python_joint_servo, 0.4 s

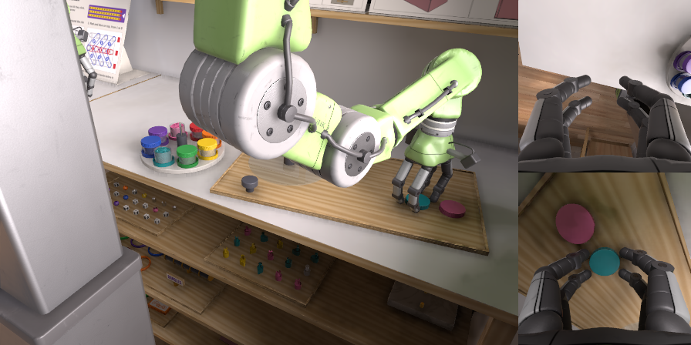R joints 19 -9 53 58 135 127 -39, 481 -331 821, 0 0 -100, -91 42 0, 43, tips 18 -29 146, 18 30 147, -18 30 147, -18 -30 146. L joints 50 -26 85 53 60 -148 113, 328 495 935, 0 0 -100, 23 -97 0, 40, tips 18 28 147, 18 -28 147, -18 -28 146, -18 28 147. Torso joints 722. Base. Camera -256 -385 1277, 74 43 -52, 51 -86 1
right.servo_j([0.324, -0.161, 0.926, 1.012, 2.351, 2.225, -0.682])
right.gripper.move(0.043)
right.move_thumb(0.018, -0.029, 0.146)
right.move_index(0.018, 0.030, 0.147)
right.move_middle(-0.018, 0.030, 0.147)
right.move_ring(-0.018, -0.030, 0.146)
left.servo_j([0.876, -0.448, 1.491, 0.921, 1.042, -2.577, 1.974])
left.gripper.move(0.040)
left.move_thumb(0.018, 0.028, 0.147)
left.move_index(0.018, -0.028, 0.147)
left.move_middle(-0.018, -0.028, 0.146)
left.move_ring(-0.018, 0.028, 0.147)
torso.move(0.722)
base.move(0.000, 0.000, 0.000)

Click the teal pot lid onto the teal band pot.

right.servo_j([0.326, -0.160, 0.918, 1.014, 2.358, 2.215, -0.677])
right.gripper.move(0.013)
right.move_thumb(0.018, -0.002, 0.137)
right.move_index(0.018, -0.007, 0.132)
right.move_middle(-0.018, -0.007, 0.132)
right.move_ring(-0.018, 0.006, 0.133)
left.servo_j([0.875, -0.447, 1.491, 0.920, 1.041, -2.577, 1.975])
left.move_thumb(0.018, 0.029, 0.147)
left.move_index(0.018, -0.027, 0.147)
left.move_ring(-0.018, 0.029, 0.147)
